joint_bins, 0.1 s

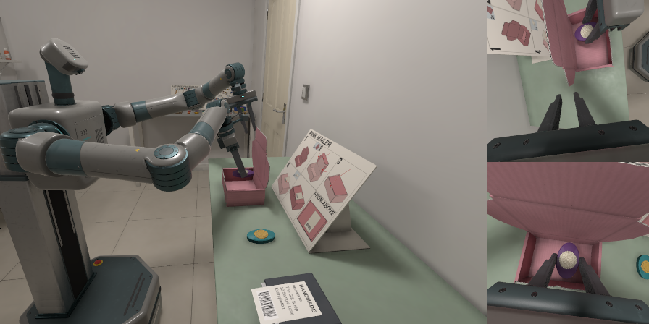R joints 87 18 -72 94 -112 99 65, 701 -30 924, 37 3 -93, 9 -100 0, 56. L joints 100 27 -71 79 -98 102 -36, 745 169 1048, 30 -6 -95, -95 -9 -29, 30. Torso joints 559. Base. Camera 638 -937 1303, 7 93 -35, 100 -6 3

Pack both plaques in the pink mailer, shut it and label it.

129 123 127 124 127 127 129 91 128 128 128 128 128 128 128 60 128 128 128 128
